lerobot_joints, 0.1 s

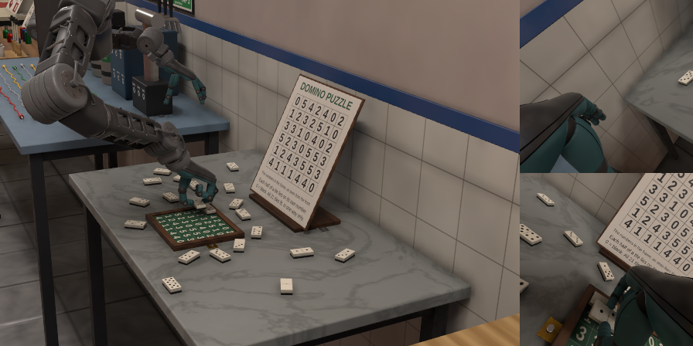R joints -31 66 -26 127 1 -37 52, 293 -266 33, -1 0 -100, 95 31 -1, 11, tips 18 28 107, 18 64 109, 7 44 63, -10 42 56. L joints -58 41 24 144 26 -53 26, 295 352 155, 0 0 -100, -100 0 0, 96, tips 15 12 123, 21 -106 124, 4 -106 125, -13 -107 122. Torso joints 426. Camera 166 -2021 755, 15 93 -34, 99 -15 2
{"right_j1.pos": -30.6, "right_j2.pos": 65.5, "right_j3.pos": -25.7, "right_j4.pos": 127.5, "right_j5.pos": 1.5, "right_j6.pos": -37.4, "right_j7.pos": 51.9, "right_grip.pos": 11, "right_thumb_x.pos": 17.5, "right_thumb_y.pos": 28.2, "right_thumb_z.pos": 106.9, "right_index_x.pos": 17.5, "right_index_y.pos": 63.7, "right_index_z.pos": 108.5, "right_middle_x.pos": 6.5, "right_middle_y.pos": 44.0, "right_middle_z.pos": 63.2, "right_ring_x.pos": -10.2, "right_ring_y.pos": 42.4, "right_ring_z.pos": 56.2, "left_j1.pos": -57.7, "left_j2.pos": 41.5, "left_j3.pos": 23.8, "left_j4.pos": 143.8, "left_j5.pos": 26.2, "left_j6.pos": -53.0, "left_j7.pos": 26.4, "left_grip.pos": 100, "left_thumb_x.pos": 15.0, "left_thumb_y.pos": 12.0, "left_thumb_z.pos": 123.1, "left_index_x.pos": 21.1, "left_index_y.pos": -105.7, "left_index_z.pos": 124.2, "left_middle_x.pos": 4.0, "left_middle_y.pos": -106.2, "left_middle_z.pos": 125.3, "left_ring_x.pos": -12.6, "left_ring_y.pos": -106.9, "left_ring_z.pos": 121.5, "t1.pos": 426.0}

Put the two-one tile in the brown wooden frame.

{"right_j1.pos": -30.0, "right_j2.pos": 65.1, "right_j3.pos": -26.5, "right_j4.pos": 126.5, "right_j5.pos": 1.5, "right_j6.pos": -36.7, "right_j7.pos": 51.1, "right_grip.pos": 0, "right_thumb_x.pos": 17.2, "right_thumb_y.pos": 32.5, "right_thumb_z.pos": 104.5, "right_index_x.pos": 18.7, "right_index_y.pos": 56.3, "right_index_z.pos": 105.4, "right_middle_x.pos": 6.5, "right_middle_y.pos": 44.0, "right_middle_z.pos": 63.2, "right_ring_x.pos": -10.1, "right_ring_y.pos": 41.7, "right_ring_z.pos": 56.6, "left_j1.pos": -57.7, "left_j2.pos": 41.5, "left_j3.pos": 23.8, "left_j4.pos": 143.8, "left_j5.pos": 26.2, "left_j6.pos": -53.0, "left_j7.pos": 26.4, "left_grip.pos": 100, "left_thumb_x.pos": 15.0, "left_thumb_y.pos": 12.0, "left_thumb_z.pos": 123.1, "left_index_x.pos": 21.1, "left_index_y.pos": -105.7, "left_index_z.pos": 124.2, "left_middle_x.pos": 4.0, "left_middle_y.pos": -106.2, "left_middle_z.pos": 125.3, "left_ring_x.pos": -12.6, "left_ring_y.pos": -106.9, "left_ring_z.pos": 121.5, "t1.pos": 426.0}
